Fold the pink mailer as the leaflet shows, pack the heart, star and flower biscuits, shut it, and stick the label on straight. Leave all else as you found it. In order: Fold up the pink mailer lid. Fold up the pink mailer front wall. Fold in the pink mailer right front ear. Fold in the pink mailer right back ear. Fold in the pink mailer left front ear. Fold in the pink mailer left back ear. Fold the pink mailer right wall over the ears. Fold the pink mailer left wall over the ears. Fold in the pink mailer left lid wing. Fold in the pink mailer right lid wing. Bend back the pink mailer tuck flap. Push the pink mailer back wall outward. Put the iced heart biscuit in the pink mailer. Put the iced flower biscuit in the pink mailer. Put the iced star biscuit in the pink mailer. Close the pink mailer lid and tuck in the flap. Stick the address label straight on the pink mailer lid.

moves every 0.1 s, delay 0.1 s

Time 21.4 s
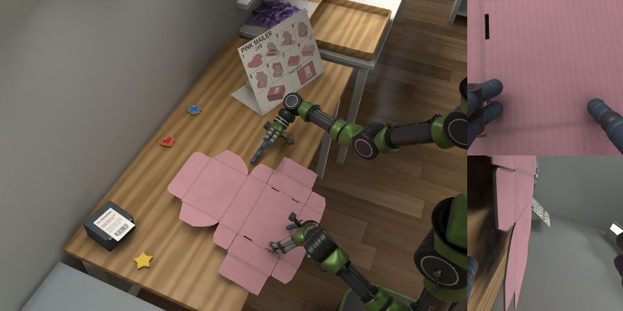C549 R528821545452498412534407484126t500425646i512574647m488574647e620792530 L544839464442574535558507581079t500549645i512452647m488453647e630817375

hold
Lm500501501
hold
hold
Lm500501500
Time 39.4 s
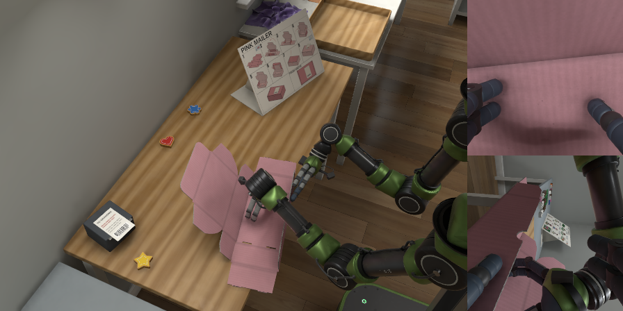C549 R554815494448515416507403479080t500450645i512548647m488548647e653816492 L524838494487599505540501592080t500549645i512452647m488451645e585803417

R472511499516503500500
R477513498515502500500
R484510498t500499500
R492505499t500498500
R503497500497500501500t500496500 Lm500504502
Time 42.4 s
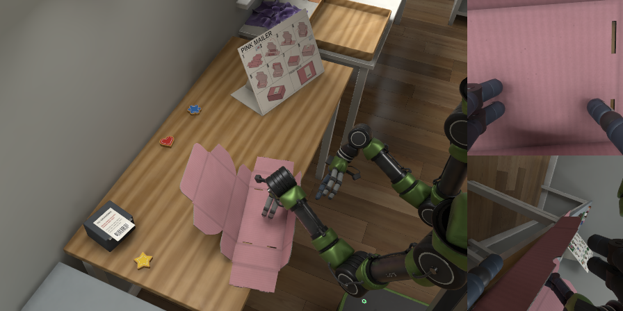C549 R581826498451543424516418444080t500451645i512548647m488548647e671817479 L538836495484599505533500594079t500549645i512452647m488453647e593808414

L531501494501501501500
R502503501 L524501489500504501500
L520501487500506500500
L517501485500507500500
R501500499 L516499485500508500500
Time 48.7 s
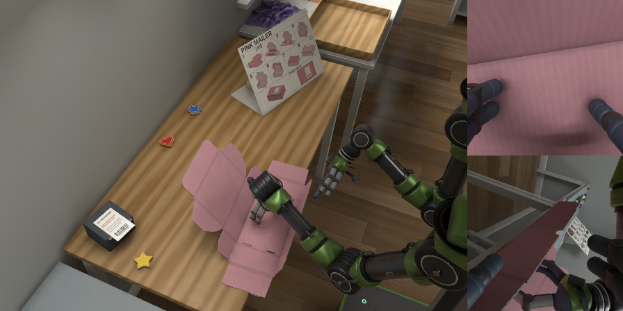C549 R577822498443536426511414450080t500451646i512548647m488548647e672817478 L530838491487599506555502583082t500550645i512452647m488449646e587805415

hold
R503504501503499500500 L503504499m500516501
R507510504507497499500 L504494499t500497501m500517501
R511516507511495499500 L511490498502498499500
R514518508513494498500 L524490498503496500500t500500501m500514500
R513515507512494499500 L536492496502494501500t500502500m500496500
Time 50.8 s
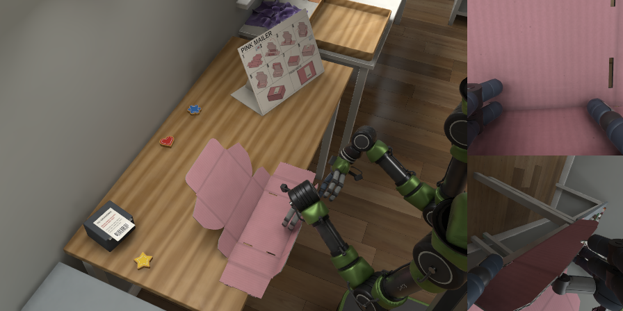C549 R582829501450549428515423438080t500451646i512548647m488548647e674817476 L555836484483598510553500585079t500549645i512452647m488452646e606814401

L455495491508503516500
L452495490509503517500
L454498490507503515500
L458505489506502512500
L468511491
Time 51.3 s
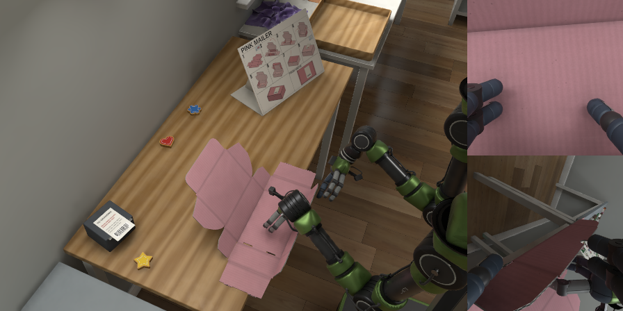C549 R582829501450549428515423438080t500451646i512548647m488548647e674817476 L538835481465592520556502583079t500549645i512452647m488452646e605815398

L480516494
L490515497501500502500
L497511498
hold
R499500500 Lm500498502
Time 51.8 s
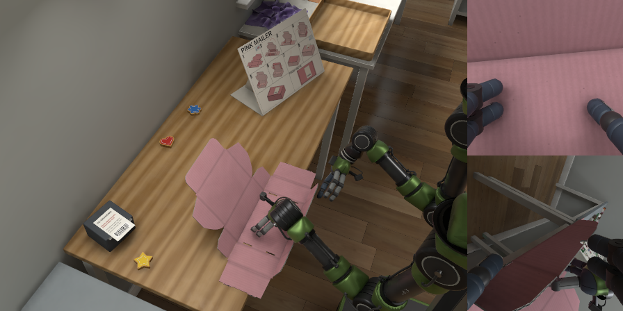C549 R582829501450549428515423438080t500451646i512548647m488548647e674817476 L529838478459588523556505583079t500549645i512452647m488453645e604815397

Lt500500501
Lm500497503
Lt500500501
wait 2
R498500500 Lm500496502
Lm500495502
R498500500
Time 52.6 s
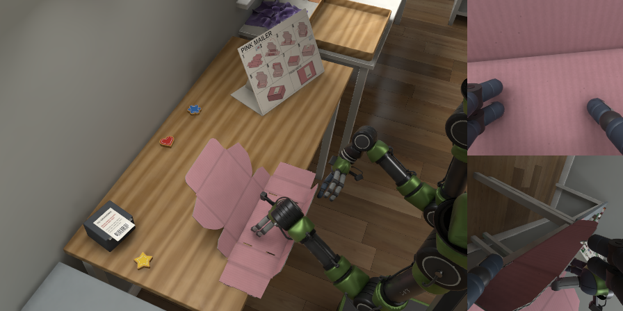C549 R582829501450549428515423438080t500451646i512548647m488548647e674817477 L529837478458588523556505583079t500549646i512452647m488454646e604815397

hold
Lm500494502
hold
Lt500501500m500493502
R498499501
R492496506
R485493513
R476490516500499500500 Lm500492501
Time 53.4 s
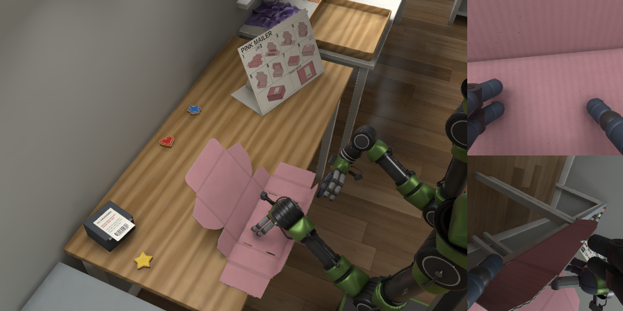C549 R582828501450549428515423438080t500451646i512548647m488548647e673817477 L530837478458588522556506583078t500549646i512452647m488454647e604815398

R470488515500497499500
R465488510500496499500 Lm500491501
R463488503500495498500
R462490495500495498500 Lm500491501
R463492487500495498500 Lt500502500
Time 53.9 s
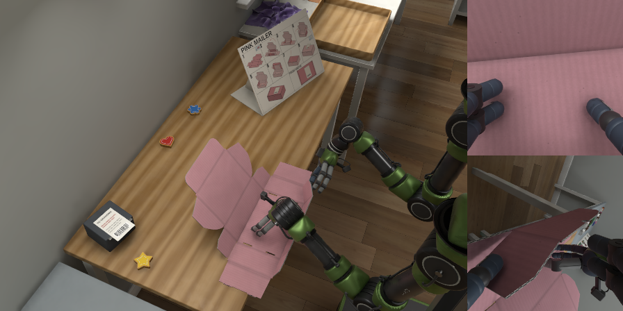C549 R571824506453549427516423438080t500451646i512548647m488548647e662817487 L530837478458588522555506583078t500548646i512452647m488453647e604815398

R467495479499494498500 Lm500490501
R471498473499494498500
R478501468499494498500
R485504465500494499500 Lm500490500
R494508464500493499500 Lm500489500
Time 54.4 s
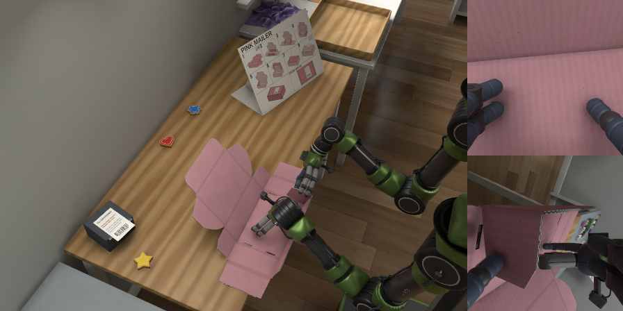C549 R559822498460550423519422440080t500451646i512548647m488548647e652816492 L530837479458588522555506583078t500549646i512452647m488453647e604815398

R502510465500493500500 Lt500503499
R508511468500494500500
R511511473500494500500
R509507482 Lm500489501
R504504491
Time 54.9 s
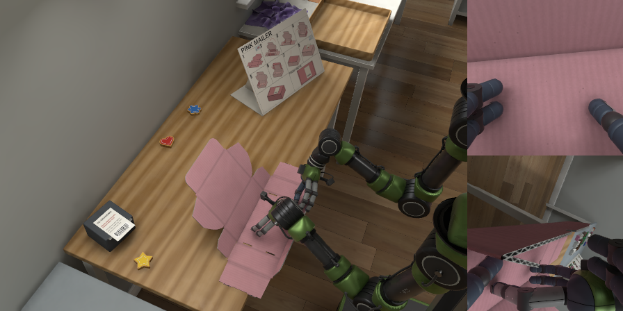C549 R560826485467550420523422442080t500451645i512548647m488548647e655817488 L530837479458588522556506583081t500550645i512452647m488453646e604815398

R496497505499501500500t500501500 Lt500500501m500489501
R490493517500504500500
R488490528500506500500 Lm500488501
R491490534500507500500
R497493537500507500500 Lt500499500
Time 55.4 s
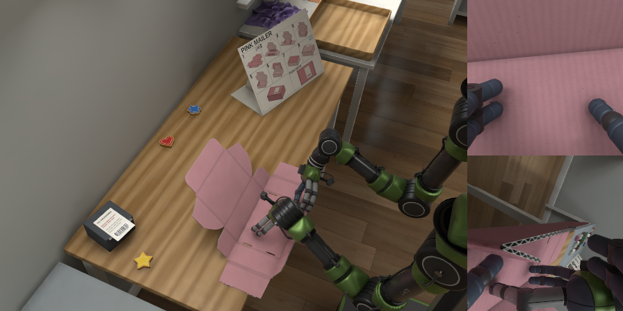C549 R559825487466550420523422442079t500451645i512548647m488548647e654817489 L530837479458588522556505583081t500551645i512452647m488453646e604815398

R504496538500507501500
R509499537500506501500
R510500537 Lt500499500
R500499543498499501500 Lm500488500
R487497550496494501500 Lt500498500
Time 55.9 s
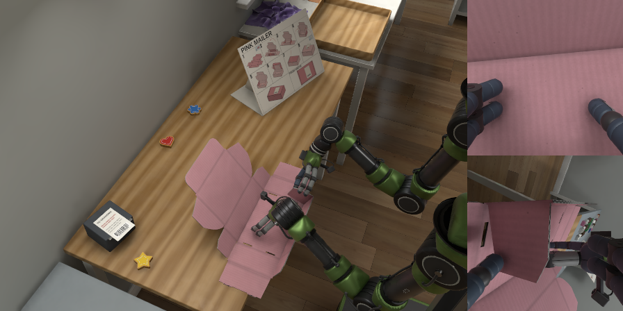C549 R560823502459549423519422440079t500451645i512548647m488548647e652816492 L530837479458588522556505583080t500550645i512452647m488452647e604815398

R474494557494490501500
R466492560492487500500
R461492561492486500500
R459495559492486500500
R458504552493487502500
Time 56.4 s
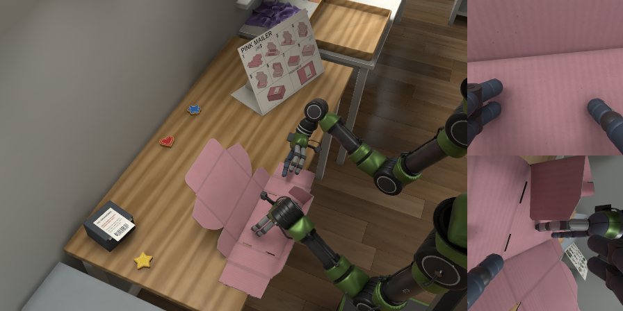C549 R551821523469542414526417450079t500451645i512548647m488548647e635809509 L530837479458588522556505583080t500549645i512452647m488451646e604815398

R458515541495490503500 Lm500490501
R462522522
R467523503500500501500 Lt500499501
R475517483502505498500 Lm500491501
R483509471503509496500
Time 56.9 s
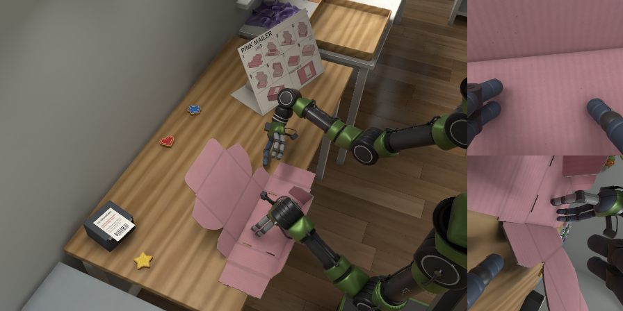C549 R535826538480534408534415461079t500451645i512548647m488548647e618793525 L530837479458588522556505583080t500549645i512452647m488450647e604815397

R495498468503510496500
R507490470503510496500 Lm500492500
R516484473502511497500 Lt500499500
R521481474501512498500
R521480471501512498500t500499500
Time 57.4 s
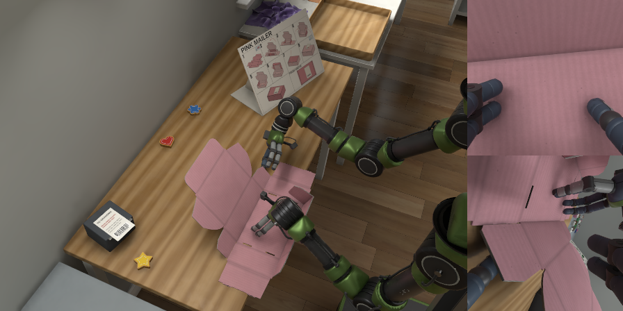C549 R534825528470539413525415453079t500451645i512548647m488548647e622800516 L529837479458588523556505583080t500549646i512452647m488451647e604815397

R518482468500511498500 Lm500493501
R511485464500509498500
R505488462500507497500t500501500
R498493461500506497500 Lt500499500
R493498461499505497500 Lm500494501
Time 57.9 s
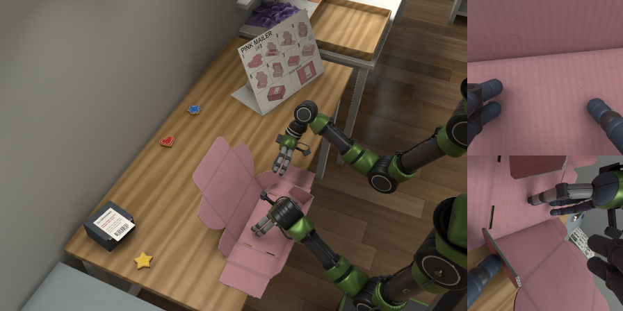C549 R540819516459541419516415449081t500450645i512548647m488548647e633809506 L529837479458588523556505583080t500549646i512452647m488451646e604815397

R487503463499505498500t500501500
R483508466499505499500t500502500
R478512471499505499500 Lt500499500
R476516476499506500500
R475517483499505500500 Lm500495501
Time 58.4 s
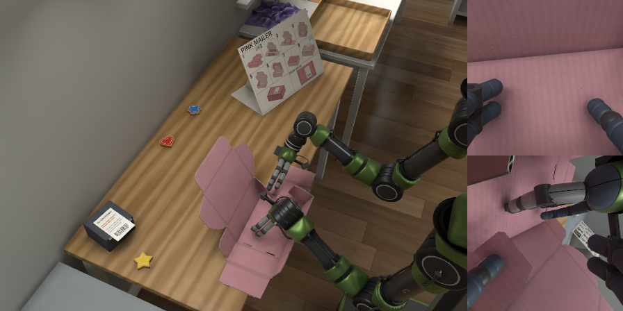C549 R535820502454542422509415449079t500451645i512548647m488548647e634811500 L529837479458588523556505583080t500549646i512452647m488451646e604815398

R477516488499505500500
R483512493
R491506497t500499501
R503497501501500500500 Lm500495501
R513490504501498500500 Lt500498500
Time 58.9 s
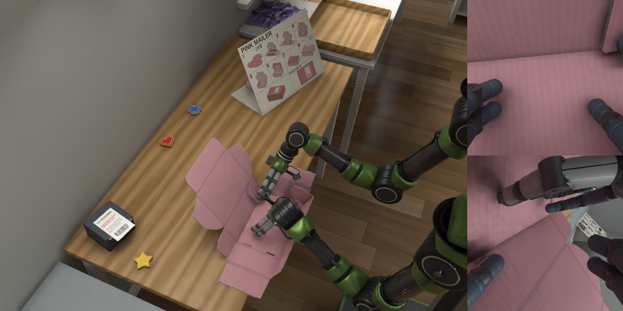C549 R528825498450541424506414450078t500452645i512548647m488548647e632810498 L529837479458588523556505583080t500550645i512452647m488451646e604815398

R521486508501496500500t500499500
R525485513501495500500
R525487518500494501500 Lm500496501
R524490523500494501500t500499499
R521495527500494501500
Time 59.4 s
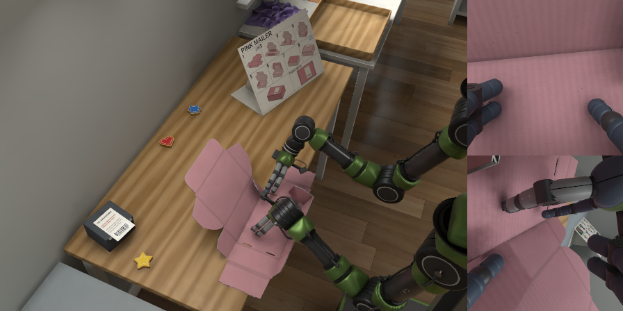C549 R535821501453542422509415449079t500451646i512548647m488548647e635811499 L529837479458588523556505583080t500550645i512452647m488451646e604815398

R518499531501494501500
R513502530500495502500
R509504527500496502500
R505503518
R502502510 Lt500497501m500497502
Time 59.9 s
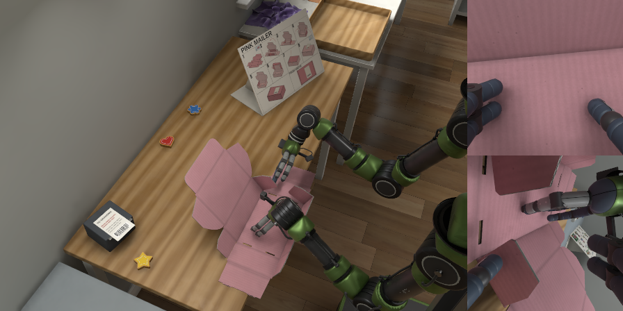C549 R542820513458541419514415450080t500450645i512548647m488548647e635810504 L529837479458588523556505583080t500550645i512452647m488451646e604815398

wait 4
Lt500497500
Lm500498501
R500500498
hold
hold
hold
R497503509 L500498498
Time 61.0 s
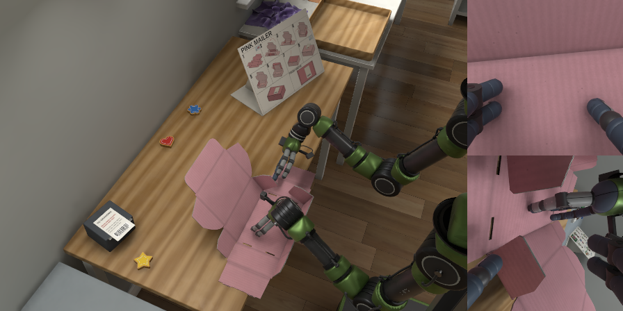C549 R542820515459540418515415450080t500450645i512548647m488548647e635810505 L529837479458588523556505583080t500549646i512452647m488451646e604815398

R495505518 L500486498
R499498515496506499500 L501469497t500498500m500498501
R506486505492513497500 L504453495t500501500m500500499
R514474489487523494500 L509444487501501501500t500502500m500502499
R519467479484528492500 L514442478500501502500
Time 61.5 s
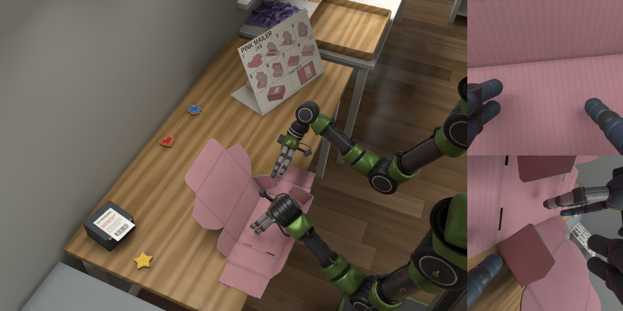C549 R541820520455538419512413452080t500450645i512548647m488548647e635809507 L529831478460588523556504583078t500547646i512452647m488450647e602814399

R518469476484529491500 L515449474500504506500
R515473477484527491500 L514460473499508511500
R512477478484526492500 L512473476498512517500
R511479478483527491500 L511482478498515522500
R510481479483527491500 L510488480498517524500
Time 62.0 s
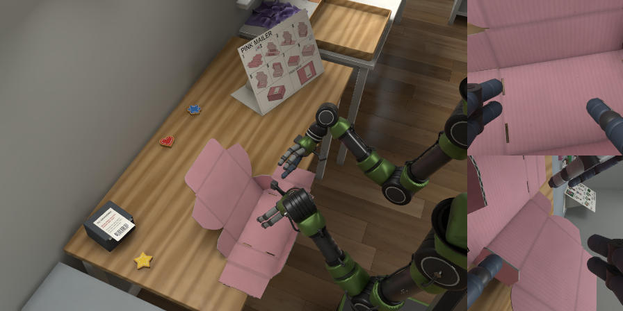C549 R547809512431530434487405471080t500450645i512548647m488548647e645814499 L534812470452584526561510578079t500549646i512452647m488452647e603815397

R510482479483526491500 L510491481497518525500
R508484480483525491500 L510493481496519526500
R507486482483525491500 L510494480496520526500
R506487482482526491500 L509495481495520525500
R506489482482527490500 L509496481495519524500
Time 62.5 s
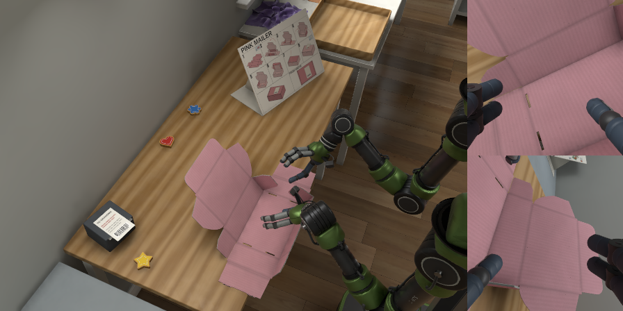C549 R550802505415527455469405501080t500450645i512548647m488548647e654816491 L537808462435566537571536561079t500549646i512452647m488452647e615817388

R505490482482526490500 L509497481494520525500
R503491484483524490500 L509498480494521525500
R502493484482524490500 L509499480493521525500
R501494484481525490500 L508499481493521524500
R501495484481525489500 L509500482492521523500
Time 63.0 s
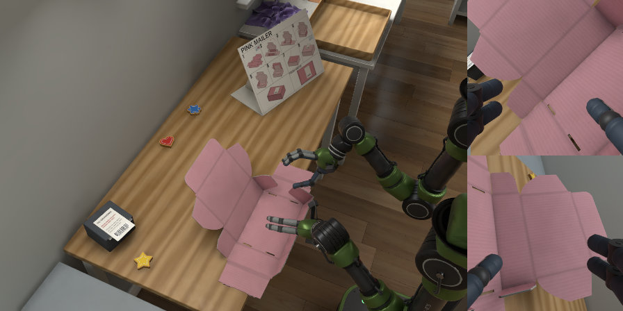C549 R551798498407533482463415538080t500450645i512548647m488548647e659817487 L541806455428544553567566535079t500549646i512452647m488452647e629817377

R500496485482524489500 L508500482492521523500
R499498486482524489500 L508501481491522523500
R498500487482524489500 L508501480490523523500
R497501487481524488500 L508502480490522522500
R496503488481524488500 L508502481490521521500
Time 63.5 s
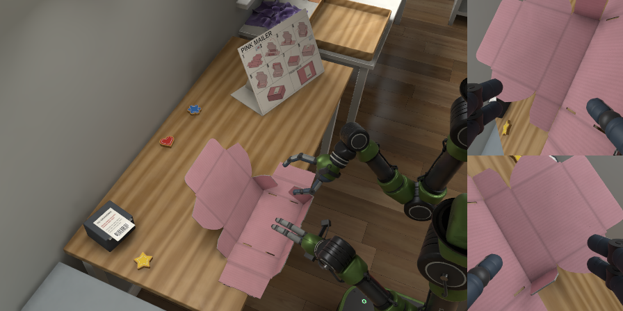C549 R551797494410544502468432566080t500450645i512548647m488548647e658817486 L543806448434532568551585510079t500549646i512452647m488452647e638816374

R496504489481523488500 L508503481490522520500
R495505490482523488500 L508503481489523521500
R494506490481523487500 L508504481488524520500
R493509490480524486500 L508505481488523520500
R492510491480523486500 L507505482488523519500
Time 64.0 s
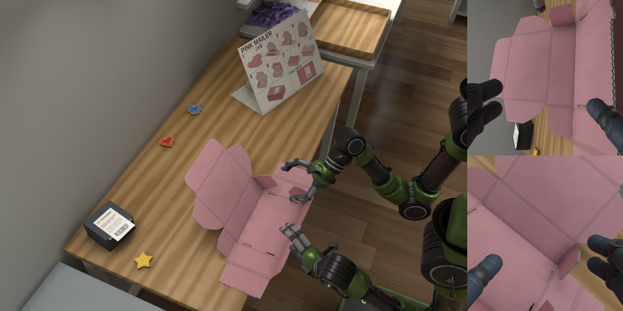C549 R549799490422560516483456588080t500450645i512548647m488548647e652816486 L547807441449526582525596485079t500549646i512452647m488452647e644814376

R491512493481522487500 L507506482488523518500
R489515494481521487500 L507506481487524518500
R487519495480521486500 L507507481486525518500
R485524496481520486500 L507508481486524517500
R483529498484518488500 L507509482486523516500
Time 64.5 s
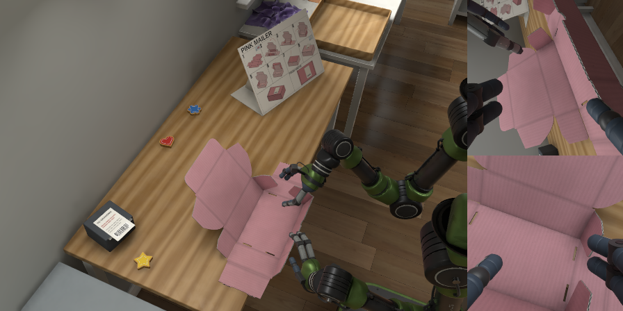C549 R545805487441578518506482598080t500450645i512548647m488548647e644815486 L550809434470531590493594466079t500549646i512452647m488452647e644815380

R481539499488514491500 L507510483486524516500
R478550500492509494500 L507511483486525515500
R477557501495505497500 L506514485487525514500
R478559501 L504517490489523511500
R484551501 L500525502493523508500
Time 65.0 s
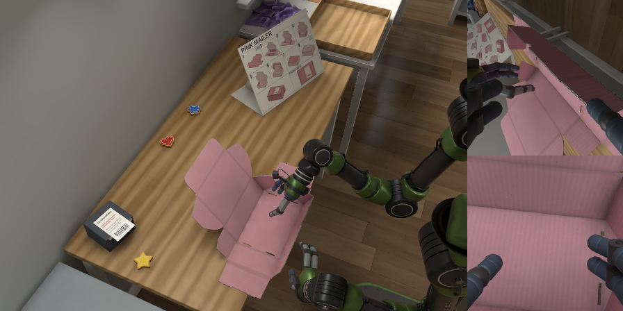C549 R537822486455588514523496597080t500450645i512548647m488548647e641814487 L553814428492544590461581457079t500549646i512452647m488452647e640816382

R490542501 L496531512496522504500
R496532500 L495533518498520501500
R499525500 L494529519500516500500
L496520514500510500500
R501512500
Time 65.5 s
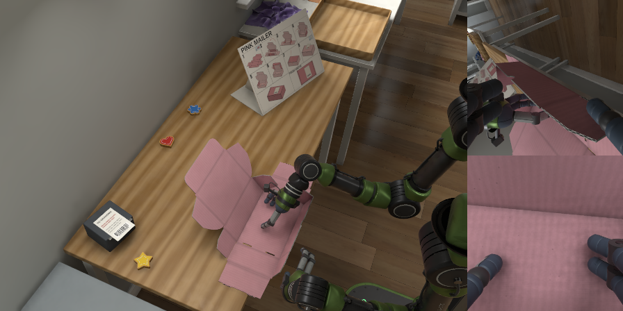C549 R532837487455588514523496597080t500450645i512548647m488548646e643815486 L552825431515549586445576466079t500549646i512452647m488452647e633817382

hold
hold
R502511501498500499500t500500501m500499502
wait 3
Rm500498503 L499500501
L499500502
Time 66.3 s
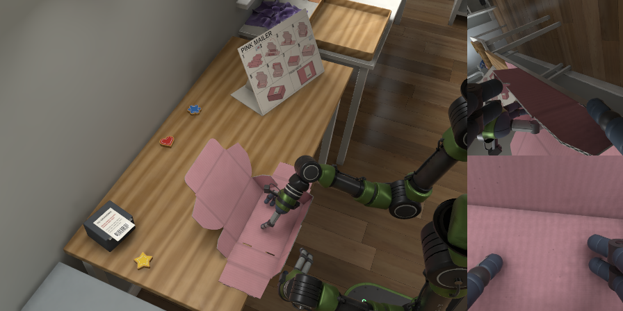C549 R532837486454588515523495597081t500451646i512548647m488549646e643815486 L551828433518549585443576468079t500549646i512452647m488452647e631817381

Rt500501500
hold
hold
L491497503
L482493505500501499500
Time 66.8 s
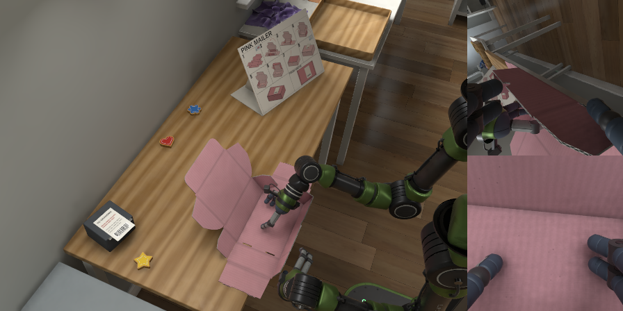C549 R532837486455588516524495597080t500451645i512548647m488549647e643815486 L551828433518549585443576468079t500549646i512452647m488452647e631817381

L473489510500502499500
L470488515499504499500
L471488522499504499500
L475489528499505499500
Rm500498502 L481490533499505499500
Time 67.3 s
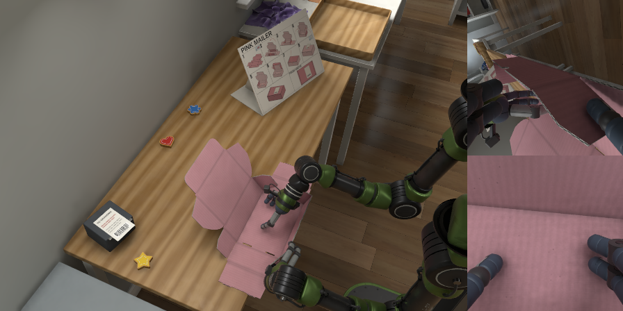C549 R532837486455588516524494597080t500451645i512548647m488549647e643815486 L541824438522549584443577470079t500549646i512452647m488452647e618817383

L488492536499505498500
L496495538499506498500t500501500
L503498539499506498500
Rm500497501 L512502536499506498500t500501499
L518505533500506499500
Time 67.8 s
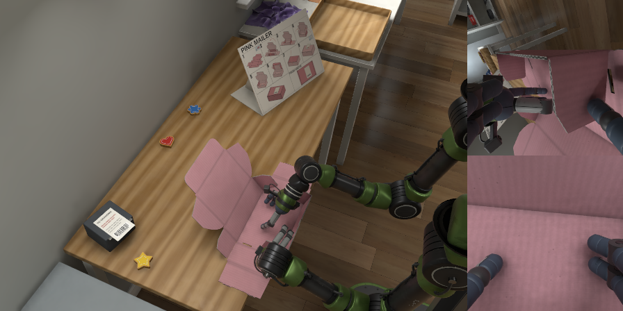C549 R532837486455588516524494597080t500451645i512548647m488549647e643815486 L538822451530550581443578473080t500550646i512452647m488452647e606816387

L524508526500507499500
L528510520500507500500
Rt500502501 L529511514500506500500t500499500
L527510509500505500500t500499501
Rm500497502 L519507505500504499500
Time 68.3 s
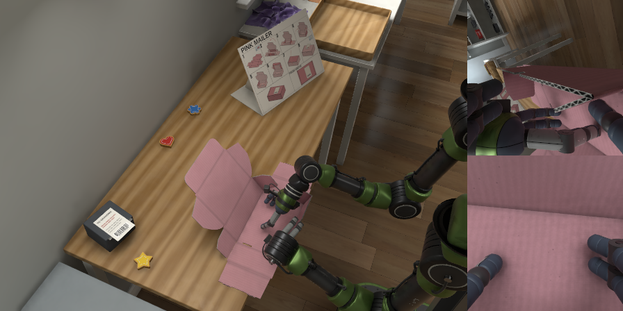C549 R532837486455588516524495597080t500450646i512548647m488548646e643815486 L548825460537550578442578478081t500550645i512452647m488452647e609817388

Rt500502500 L509504502500502499500t500499501
L493498499500499500500
L480493496500496500500t500499500
L471490491500494500500
L468490485500493500500
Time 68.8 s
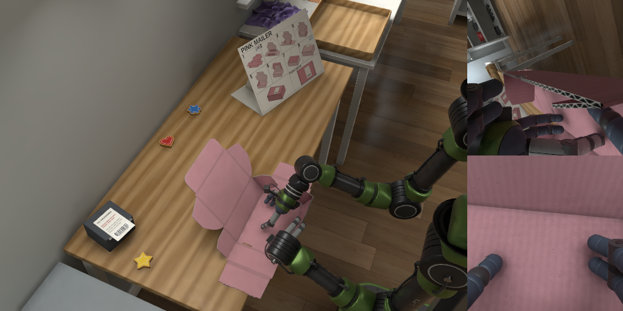C549 R532837486455588516524495597080t500451645i512548647m488548646e643815486 L548825460537550578442578478080t500549646i512452647m488452647e610817388

L470492478500493501500
L474495472500493501500
L478498468501494501500
L478500468502496501500
Rm500496502 L467499472503501499500
